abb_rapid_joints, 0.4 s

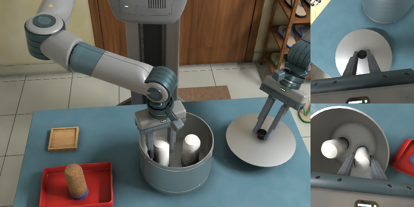R joints 90 1 -97 76 -88 84 48, 623 101 84, 0 0 -100, 44 -90 0, 49. L joints -49 99 30 123 85 -41 -1, 519 404 74, 38 -32 -87, -64 -77 0, 29. Torso joints 667. Base. Camera 1305 170 965, -70 -8 -71, -10 99 -2
T_ROB_R: MoveAbsJ [90.4,1.0,-96.7,75.8,-88.0,83.6,48.5], vmax, fine, tool0;
T_ROB_R: g_MoveTo 49.1;
T_ROB_L: MoveAbsJ [-49.0,99.1,30.0,122.6,84.9,-40.5,-0.8], vmax, fine, tool0;
T_ROB_L: g_MoveTo 28.8;
Set_torso [666.7];
Set_base [0.0,0.0,0.0];

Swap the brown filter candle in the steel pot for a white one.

T_ROB_R: MoveAbsJ [89.9,0.9,-97.3,75.2,-88.1,82.9,92.0], vmax, fine, tool0;
T_ROB_R: g_MoveTo 39.2;
T_ROB_L: MoveAbsJ [-49.0,99.3,30.0,122.4,85.2,-40.4,-1.0], vmax, fine, tool0;
T_ROB_L: g_MoveTo 0.2;
Set_base [0.1,0.1,0.0];
